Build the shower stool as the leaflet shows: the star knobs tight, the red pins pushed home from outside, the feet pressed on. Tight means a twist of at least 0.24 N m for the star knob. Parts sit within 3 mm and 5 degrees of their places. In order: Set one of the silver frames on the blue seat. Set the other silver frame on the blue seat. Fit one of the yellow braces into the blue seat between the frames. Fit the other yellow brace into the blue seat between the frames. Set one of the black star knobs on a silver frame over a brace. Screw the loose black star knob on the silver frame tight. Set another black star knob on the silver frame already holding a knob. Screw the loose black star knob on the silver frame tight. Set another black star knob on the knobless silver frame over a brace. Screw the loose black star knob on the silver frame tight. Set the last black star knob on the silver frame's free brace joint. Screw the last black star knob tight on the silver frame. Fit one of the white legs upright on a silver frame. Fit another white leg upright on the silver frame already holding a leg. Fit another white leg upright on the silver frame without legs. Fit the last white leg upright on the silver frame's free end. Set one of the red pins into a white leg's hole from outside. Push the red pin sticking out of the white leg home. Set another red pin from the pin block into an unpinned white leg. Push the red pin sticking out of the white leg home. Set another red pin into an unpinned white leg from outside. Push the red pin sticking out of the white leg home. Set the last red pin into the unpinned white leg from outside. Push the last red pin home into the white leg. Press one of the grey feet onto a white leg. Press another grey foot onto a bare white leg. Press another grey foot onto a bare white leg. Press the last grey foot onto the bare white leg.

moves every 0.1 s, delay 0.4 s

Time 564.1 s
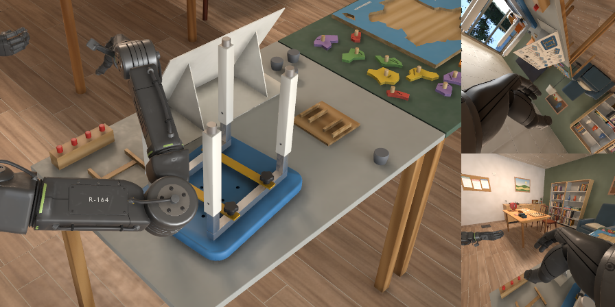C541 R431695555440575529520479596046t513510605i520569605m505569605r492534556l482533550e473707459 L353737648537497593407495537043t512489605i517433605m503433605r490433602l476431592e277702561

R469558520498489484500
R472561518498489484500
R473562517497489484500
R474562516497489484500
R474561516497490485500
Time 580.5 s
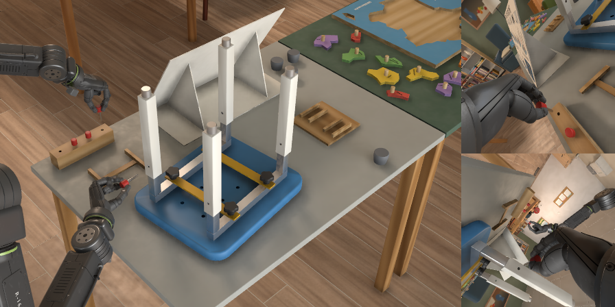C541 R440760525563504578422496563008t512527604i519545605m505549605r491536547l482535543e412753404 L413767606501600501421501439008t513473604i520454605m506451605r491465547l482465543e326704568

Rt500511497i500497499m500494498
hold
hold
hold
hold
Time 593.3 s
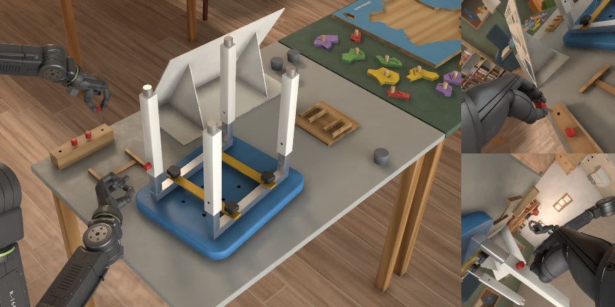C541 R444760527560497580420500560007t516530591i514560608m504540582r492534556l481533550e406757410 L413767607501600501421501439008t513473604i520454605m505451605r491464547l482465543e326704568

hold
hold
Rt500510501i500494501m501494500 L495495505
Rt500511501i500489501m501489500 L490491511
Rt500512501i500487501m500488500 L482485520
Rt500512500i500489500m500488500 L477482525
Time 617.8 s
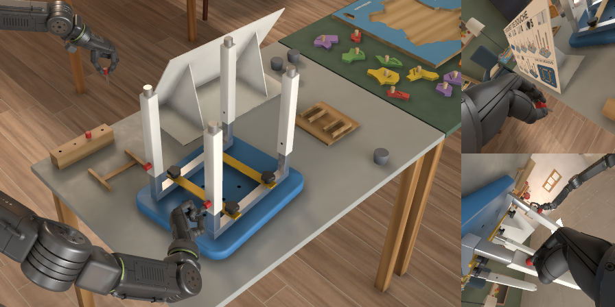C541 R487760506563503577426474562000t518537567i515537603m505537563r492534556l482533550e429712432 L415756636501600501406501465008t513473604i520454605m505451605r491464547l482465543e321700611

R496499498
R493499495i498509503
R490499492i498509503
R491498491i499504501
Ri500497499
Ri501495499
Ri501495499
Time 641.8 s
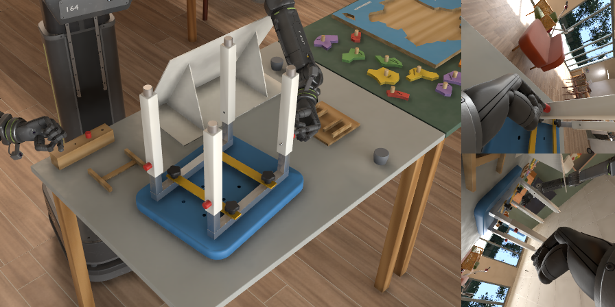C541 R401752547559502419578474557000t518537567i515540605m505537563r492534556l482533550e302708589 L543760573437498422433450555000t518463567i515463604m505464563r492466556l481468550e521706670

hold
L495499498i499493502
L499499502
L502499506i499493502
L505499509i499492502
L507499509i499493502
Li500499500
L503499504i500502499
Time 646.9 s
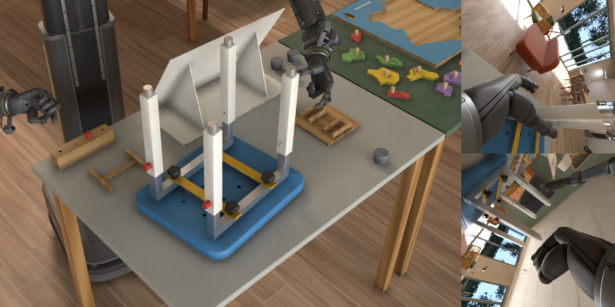C541 R401731547559502419578474557000t518537567i515540605m505537563r492534556l482533550e302687589 L549731581437498422433450555081t513508604i519412604m505413605r492466556l482468550e524678677

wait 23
L493490502497500498500t500493501i500506501m500502500
L485480503494501496500t500487501i500512501m500508500
L474465505491502493500t500485501i500515501m500511500
L466455507488503491500t500488500i500512500m500511500
L460447508486503489500t500495500i500505500m500511500
L457444508485503489500t500495500i500504500m500510500
L456443508484504489500i500503500m500505500
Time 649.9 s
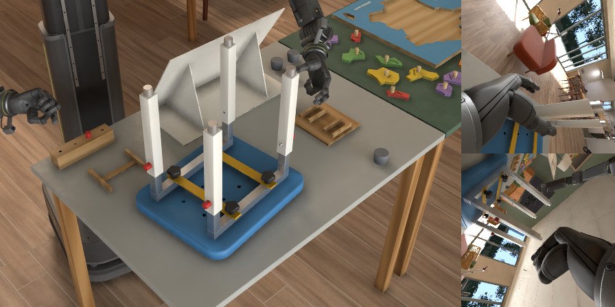C541 R401731547559502419578474557000t518537567i515540605m505537563r492534556l482533550e302687589 L546727581437497423432454557070t513501605i520420605m505416606r492466556l482468550e525678680

L456443508484504488500i500501500m500500499
L456444508484504488500t500493500i500503500m500502500r500500499l500499499
L456443508484504488500t500498500i500501500m500502500r500500499l500499500
L456444508484504489500t500493500i500504500m500505500r500500499l500500499
L456444508484504489500t500503500i500499500m500501500r500500501l500500501
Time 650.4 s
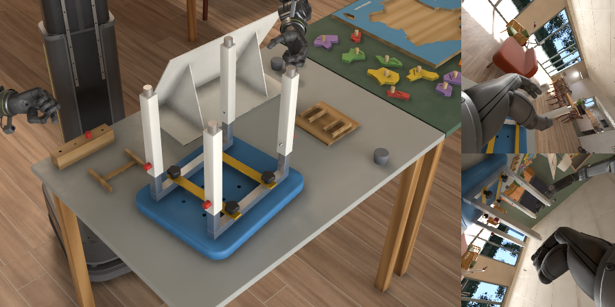C541 R400731547559502419578474557000t518537567i515540605m505537563r492534556l482533550e302687589 L529705584433492426429477567048t513491605i520431605m505430605r492466556l482468550e525673696

L456444508484504489500i500499500r500500501
L456445508484504488500e500493505
L454450509485505487500m500499500e501491501
L452458508486507485500e501493497
L451475508488508482500
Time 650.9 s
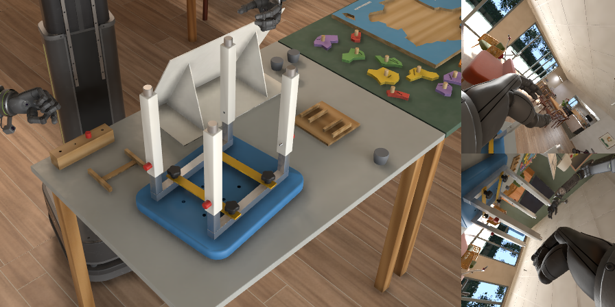C541 R401731547559502419578474557000t518537567i515541605m505537563r492534556l482533550e302687589 L510681587428489432431505572042t513487605i520432605m505433605r492466555l482467550e524672705

L452491507490510480500
L454509506493511479500
L457522506496511479500
L460533505499511479500
L462539505500511478500
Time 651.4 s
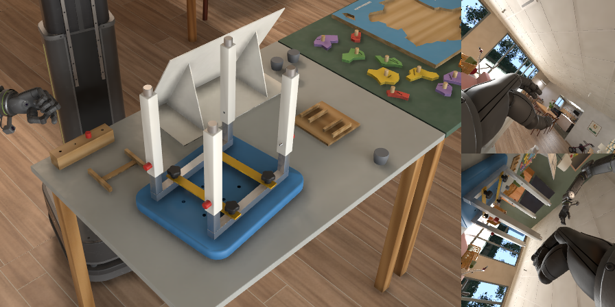C541 R400731547559502419578474557000t518537567i515540605m505537563r492534556l482533550e302687589 L491664590420493440442534574046t513490605i520432605m505431605r492466556l482467551e524669705

L463543504501512478500
L463545504501512478500
L463546504501511478500
L462546504501511478500
L462546504501511477500
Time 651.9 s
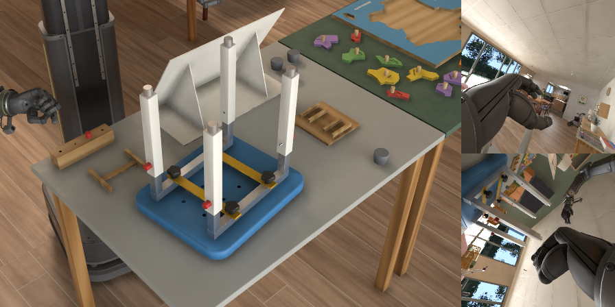C541 R401731547559502419578474557000t518537567i515541605m505537563r492534556l482533550e302687589 L474674592413514452465550579046t513490605i520432605m505431605r492466556l482467551e525670700

L462546504502512477500
L462546504502511477500
L462546504502511477500
L462546505501511478500
L462546505501511478500
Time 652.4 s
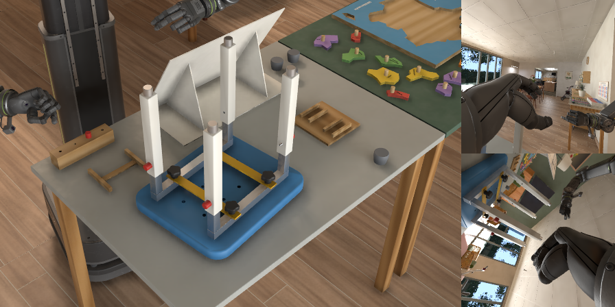C541 R400731547559502419578474557000t518537567i515541605m505537563r492534556l482533550e302687589 L457697593417546469499555583046t513490605i520432605m505431605r492466556l482467551e526673691

L462547505501511478500
L462547504501511477500
L461546504501511477500
L461546505501511477500
L461546505501511477500
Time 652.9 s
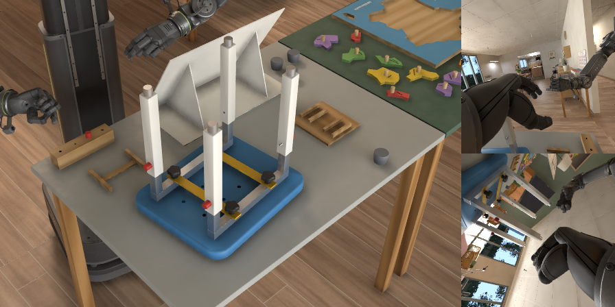C541 R400731547559502419578474557000t518537567i515541605m505537563r492534556l482533550e302687589 L441718595432571483530549582046t513490605i520432605m505431605r492466556l482467551e525674676

L461547505501511477500l500500499
L461547505501511478500
L461547506501511478500
L461547506501511478500
L462547505501511478500e445512453
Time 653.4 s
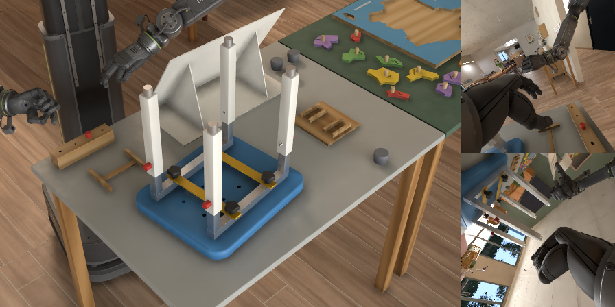C541 R400731546559502419578474556000t518537567i515541605m505537563r492534556l482533550e302687589 L426739597457590494557532576046t513490605i520432605m505431605r492466556l482467551e517676654

L467546505501509481500e449521465
L473544504500508484500e459530480
L483538504500505490500e473534494
L492530503e487532504
L498519502e496523507
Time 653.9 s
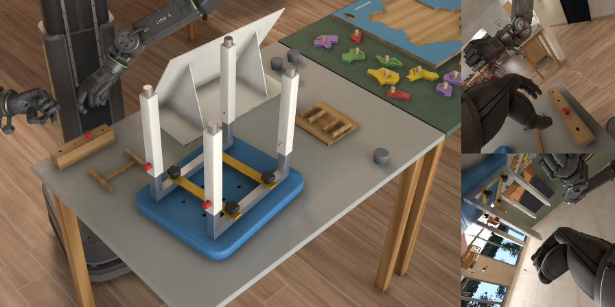C541 R400731546559502419578474556000t518537567i515541605m505537563r492534556l482533550e302687589 L410760598488599500575509565046t513490605i520432605m505431605r492466556l482467550e498680631

hold
hold
hold
hold
hold
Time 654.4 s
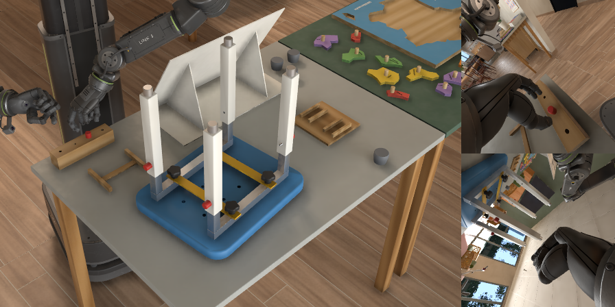C541 R400731547559502419578474557000t518537567i515540605m505537563r492534556l482533550e302687589 L405774599499600501579500561046t513490605i520432605m505431605r492466556l482467550e487692627

hold
L501499502
hold
hold
L501500501
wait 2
L500504502t500495500i500505500m500505500
L499508502e498511504
L499512502500500499500t500495500i500505500m500505500e497516506
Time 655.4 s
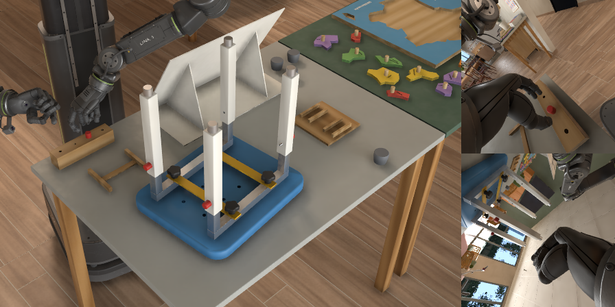C541 R400731546559502419578474557000t518537567i515541605m505537563r492534556l482533550e302687589 L405774599499600501579500561046t513490605i520432605m505431605r492466556l482467550e487693628

L499514502t500496500i500505500m500505500e497518508
L500515502t500496500i500505500m500505500
L500514502t500496500i500505500m500505500
L500512501t500495500i500505500m500505500e498515508
L500510501t500495500i500505500m500505500
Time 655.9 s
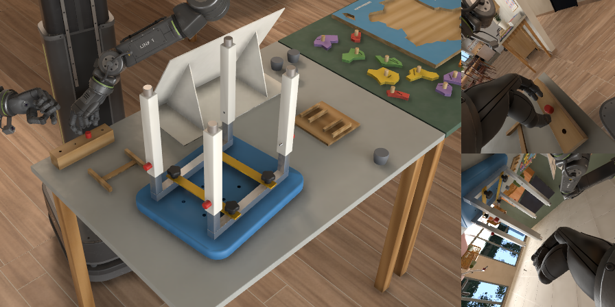C541 R400731546559502419578474557000t518537567i515540605m505537563r492534556l482533550e302687589 L405777599500600501579499561036t513485605i520437605m505437605r492466556l482467550e487696629

Lt500495500i500506500m500505500
Lt500495500i500506500m500505500
Lt500495500i500506500m500505500
Lt500495500i500506500m500505500
Lt500495500i500506500m500505500
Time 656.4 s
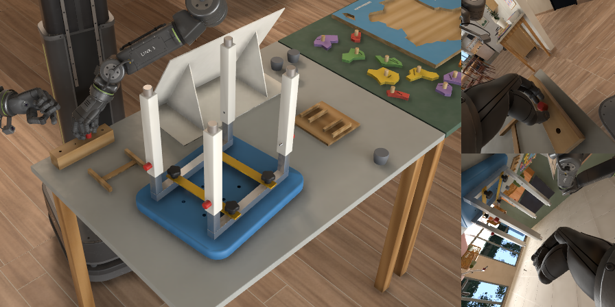C541 R400731546559502419578474557000t518537567i515540605m505537563r492534556l482533550e302687589 L404783599500600502579499561021t513479605i520445606m505445605r492466556l482467550e486702632

Lt500499500m500501500
Lt500493497i499503498m500503498r500500499
Lt501487495i499505497m500505497r500500498l501500498
Lt501485495i499505497m500506497r500500497
Lt501489497i499505498m500505498
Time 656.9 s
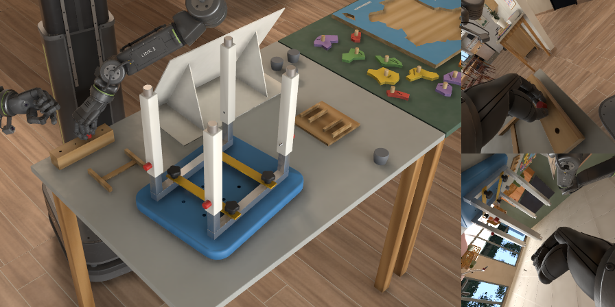C541 R400731546559502419578474557000t518537567i515540605m505537563r492534556l482533550e302687589 L404783599500600501579499561010t513474605i520452606m505451606r492466556l482467550e486703633

Lr500500498l501500498
Lr500500498
R499503504 L500494501r500500498l500500498
R497510509 L500483501
R493521516 L501471501499500500500r500500498l500500498
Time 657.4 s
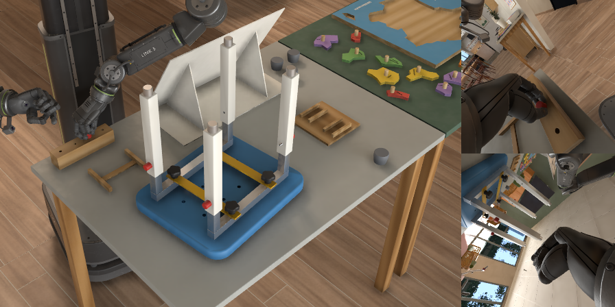C541 R400731546559502419578474557000t518537567i515541605m505537563r492534556l482533550e302687589 L404783599500600501579499561008t513473604i520453605m506451605r492466553l482467548e486703633

R490532523 L501461501
R488539528 L505457502496503499500
R487541530 L511456504492508497500t502488496m499506497r500499498l500499499
R489537527 L516461505488513495500t502486496i499506498m499507497
R491529521 L520467505486516494500t502485495i498507498m499508496l500499499
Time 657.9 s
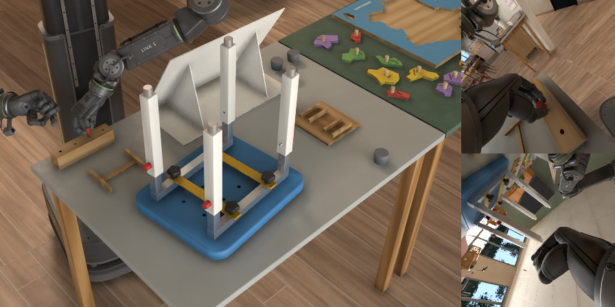C541 R399734549559502419578474557000t518537567i515541605m505537563r492534556l482533550e302688589 L404779599500600501579499561009t513473604i520453605m506451605r492467550l482467545e487701632

R495519514 L522472505485517494500r500499499l500499499e521469504
L523475505484517494500e520471506
L523476506484517494500e520473509
L523476506484517494500e520473511
L523476506484517494500t501486495i499507497r499499499e520473513
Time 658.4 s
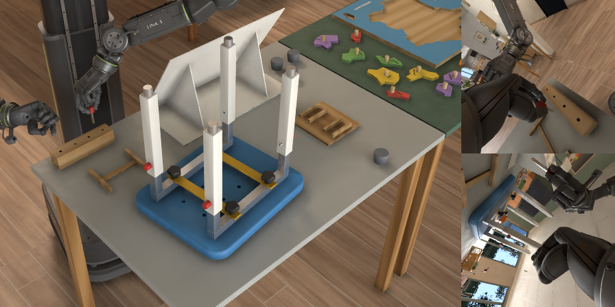C541 R394751560559502419578473557000t518537567i515540605m505537563r492534556l482533550e304695592 L410761600505599486587503549008t514472604i520453605m505451605r492466548l482466543e495689631

R500499501 L523477505484517494500e520471514
L523477505484517494500
L523477505484517494500t500488496i499505498m500507497
L523477505484517494500t500490497m500506497
L523478505483517494500t500488496
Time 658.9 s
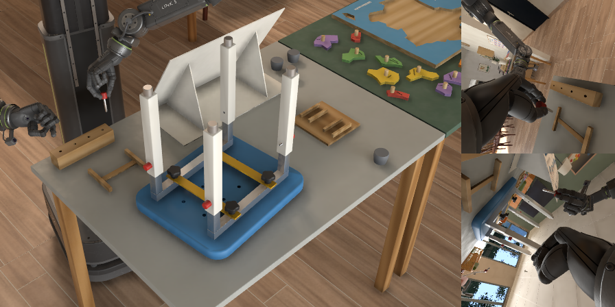C541 R393752561559502419578474557000t518537567i515541605m505537563r492534556l482533550e304697592 L420750601507592462597503524007t514472604i520453605m505451605r492465547l482465543e504678636

L523479505483517494500t500487496i498506498m500507497
L524480505484517494500t500488496
L524480505484517494500t500490497i499505498m500506497
L524481505484517494500i499505498
L524482505484517494500t501488496i499506498m500507497
